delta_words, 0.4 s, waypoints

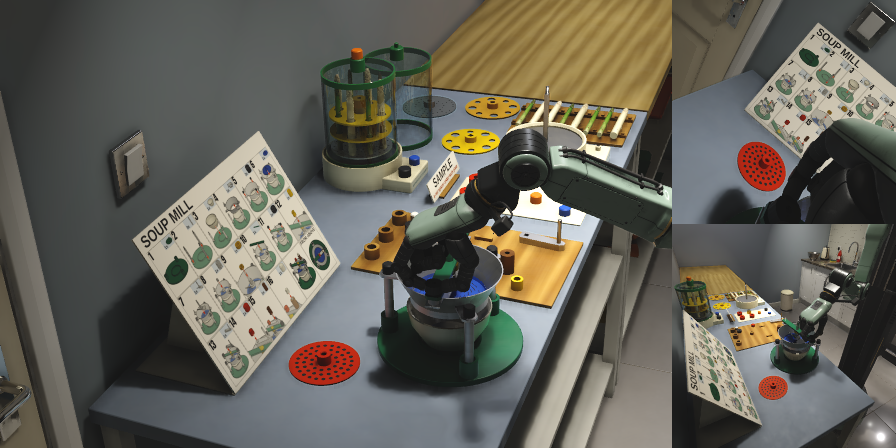R 99 892 1358, -3 100 0, -95 -3 30, 10, tips 21 36 128, 24 76 131, 8 54 75, -14 51 67. Base. Camera 1059, -3 49 87, 100 6 0

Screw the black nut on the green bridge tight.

R right 2 cw 28 close 10t502510496i502489496m500500500r500500500 B500500500
